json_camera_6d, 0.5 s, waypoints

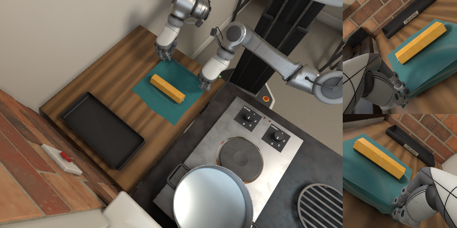R -16 -251 886, 0 39 92, -67 69 -29, 0, tips 17 39 135, 25 50 134, 6 51 135, -11 51 132. L 137 -127 836, 0 39 92, 67 -68 29, 0, tips 17 -40 135, 26 -53 135, 6 -54 136, -11 -51 132. Base. Camera 1620, 0 -39 -92
{"right": {"position": [-0.016, -0.251, 0.886], "rotation": [0.745, 0.616, -0.255, -0.667, 0.686, -0.291], "gripper": 0.000, "thumb": [0.017, 0.039, 0.135], "index": [0.025, 0.050, 0.134], "middle": [0.006, 0.051, 0.135], "ring": [-0.011, 0.051, 0.132]}, "left": {"position": [0.137, -0.127, 0.836], "rotation": [-0.742, -0.618, 0.258, 0.670, -0.683, 0.291], "gripper": 0.000, "thumb": [0.017, -0.040, 0.135], "index": [0.026, -0.053, 0.135], "middle": [0.006, -0.054, 0.136], "ring": [-0.011, -0.051, 0.132]}, "base": [0.000, 0.000, 0.000]}

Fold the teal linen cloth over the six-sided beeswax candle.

{"right": {"position": [-0.020, -0.252, 0.878], "rotation": [0.745, 0.615, -0.257, -0.667, 0.687, -0.289], "gripper": 0.000, "thumb": [0.019, 0.066, 0.124], "index": [0.021, 0.038, 0.128], "middle": [0.006, 0.044, 0.131], "ring": [-0.011, 0.051, 0.132]}, "left": {"position": [0.135, -0.129, 0.828], "rotation": [-0.732, -0.629, 0.263, 0.682, -0.674, 0.285], "gripper": 0.000, "thumb": [0.021, -0.071, 0.122], "index": [0.021, -0.038, 0.128], "middle": [0.005, -0.044, 0.131], "ring": [-0.011, -0.051, 0.132]}, "base": [0.000, 0.000, 0.000]}
